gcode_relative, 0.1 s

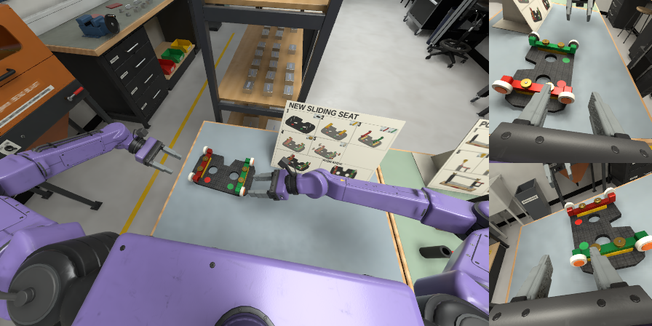R 365 12 130, 5 87 -49, 98 -14 -15, 59. L 407 337 130, -12 -86 -50, -99 13 0, 60. Base. Head 9 58. Camera 118 11 675, 52 8 -85, 16 -99 0

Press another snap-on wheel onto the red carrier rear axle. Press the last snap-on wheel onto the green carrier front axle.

M2
